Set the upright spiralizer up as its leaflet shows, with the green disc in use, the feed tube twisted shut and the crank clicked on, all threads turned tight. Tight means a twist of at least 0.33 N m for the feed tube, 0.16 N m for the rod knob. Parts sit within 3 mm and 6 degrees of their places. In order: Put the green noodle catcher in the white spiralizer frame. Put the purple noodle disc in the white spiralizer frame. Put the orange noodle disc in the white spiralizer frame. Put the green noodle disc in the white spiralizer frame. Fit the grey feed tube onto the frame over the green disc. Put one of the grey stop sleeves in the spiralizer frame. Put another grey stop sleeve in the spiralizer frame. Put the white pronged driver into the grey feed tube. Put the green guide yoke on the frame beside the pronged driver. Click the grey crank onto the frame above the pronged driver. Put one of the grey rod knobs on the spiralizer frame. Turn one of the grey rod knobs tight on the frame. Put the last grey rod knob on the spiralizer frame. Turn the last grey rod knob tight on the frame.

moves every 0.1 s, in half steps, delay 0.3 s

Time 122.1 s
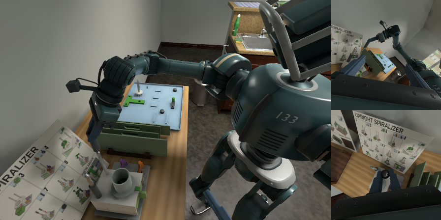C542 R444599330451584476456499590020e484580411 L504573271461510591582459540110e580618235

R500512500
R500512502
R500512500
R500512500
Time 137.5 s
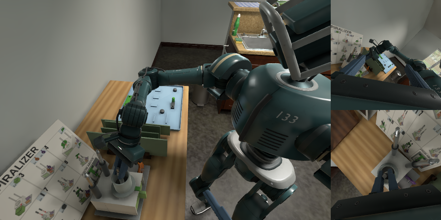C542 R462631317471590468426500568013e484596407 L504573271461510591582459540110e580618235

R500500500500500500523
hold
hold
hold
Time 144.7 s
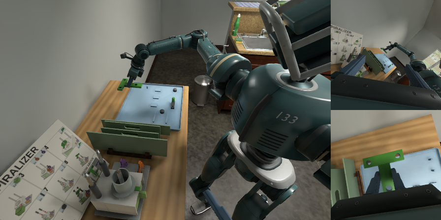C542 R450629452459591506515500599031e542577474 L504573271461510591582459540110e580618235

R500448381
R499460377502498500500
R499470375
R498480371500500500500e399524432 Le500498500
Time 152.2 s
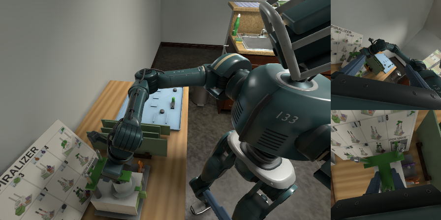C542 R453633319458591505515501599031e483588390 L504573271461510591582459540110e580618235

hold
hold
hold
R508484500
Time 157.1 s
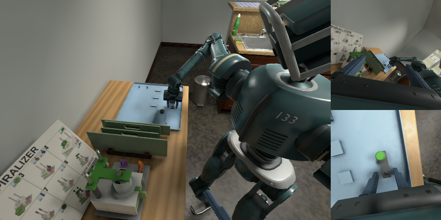C542 R514677456501598521599502486042e567581476 L504573271461511591582459540110e580618234

R500500500500500500462
hold
hold
hold
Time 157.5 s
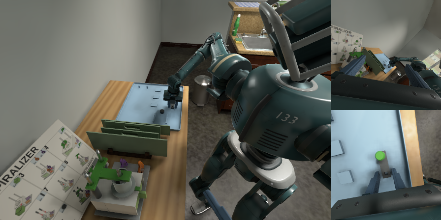C542 R514677456501598521599502486024e567581476 L504573271461511591582459540110e580618234

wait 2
R500480500
R500454500
R500424498e540480495
R496404491e537482493
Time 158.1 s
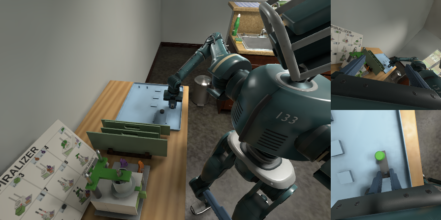C542 R514675456501598521599502486021e568580476 L504573271461511591582459540110e580618235

R479406464e500492500
R460420436e450510508
R445442410e404522511
R443458392500498498500
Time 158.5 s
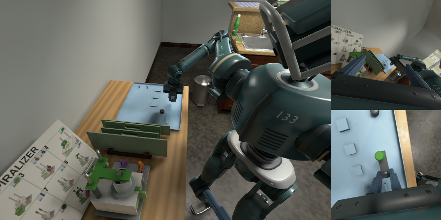C542 R512657453500598521599503486021e574577475 L505573271461510591582459540110e580618235

R449466383
R458466378
R464466377498500499500
R466466376
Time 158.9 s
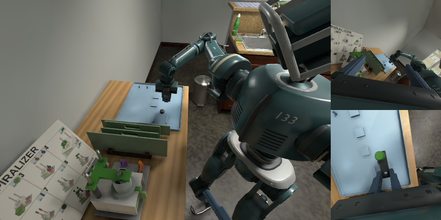C542 R500646431501598521599502486021e549581475 L504573271461511591582459540110e580618234

R464466377
R464466377e368504414
R460466378498500499500e382496403
R456466379e397492395
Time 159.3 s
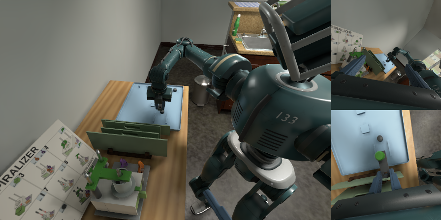C542 R492639405502598520599501486021e518585464 L504573271461511591582459540110e580618234

R455466381e412494390
R454464379e427484386 Le500498498
R454466379498498499500e441464385
R454466379e456450385
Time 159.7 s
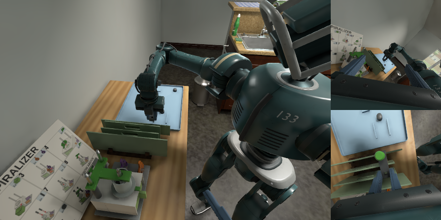C542 R483632379502598520599500486021e495584441 L504574271461511591582459540110e580618235

R453464380e468452382
R454466379498500500500e479452380
R453466380e491456377
R453466380498500500500
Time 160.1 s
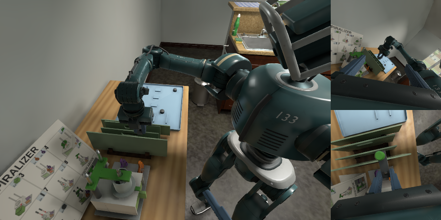C542 R473624353503598519599499486021e485576416 L504573271461511591582459540110e580618234

R454468386498498499500
R458474393
R464486410
R471500429496500501500
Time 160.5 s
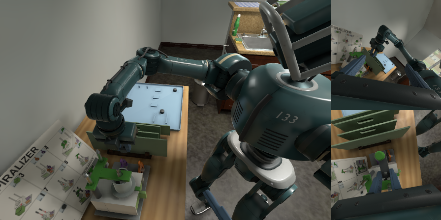C542 R463617328504598519599498486021e485569388 L504573271461511591582459540110e580618234

R480516460
R488524484
R494518499
hold
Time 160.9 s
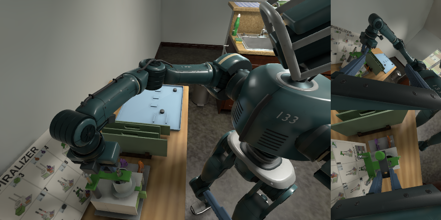C542 R458616313505598518599498486021e490570369 L504573271461510591582459540110e580618234

hold
hold
hold
hold
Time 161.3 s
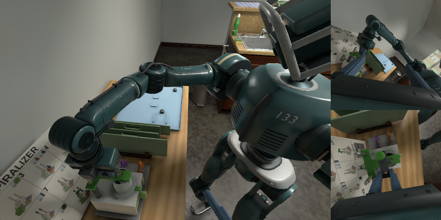C542 R457618312504598517599498486021e490571369 L504573271461511591582459540110e580618234

hold
R508500508503500503500
R518500516505500505500
R524500521505500505500e491490533
R524502523503500503500e490492533
R518506516503500503500e493496524
R511510510
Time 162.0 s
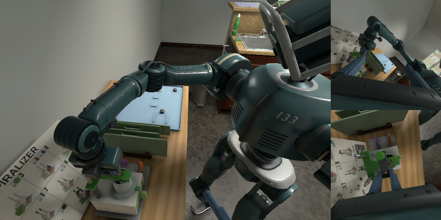C542 R459618315501598519599501486021e488570373 L504573271461510591582459540110e580618234

hold
hold
hold
R502502500
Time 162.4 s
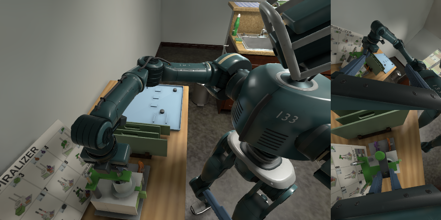C542 R463619318499598521599503486021e487570377 L504573271461510591582459540110e580618234

R502508500
R502512500
R500512500
R500512500
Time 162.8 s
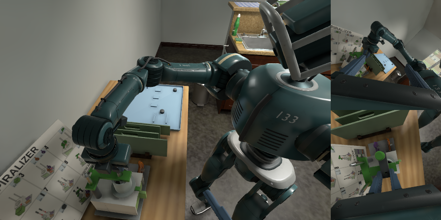C542 R463620318500598521599503486021e487570377 L504573271461510591582459540110e580618234

R500510500
hold
R500500500500500498500
hold
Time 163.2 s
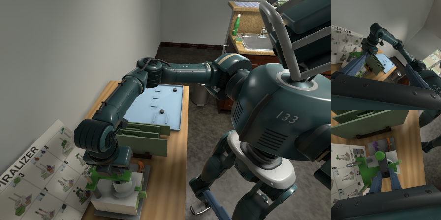C542 R463623318500598521599503486021e487572377 L504573271461511591582459540110e580618234

hold
R500502500
R500506500
R500510500
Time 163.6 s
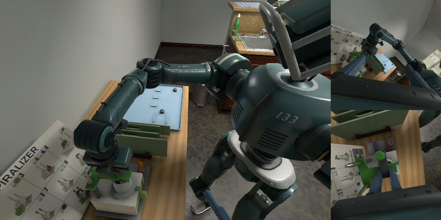C542 R463623318500598521599502486021e487572377 L504573271461511591582459540110e580618234

R500512500
R500516500
R500520500
R500526500
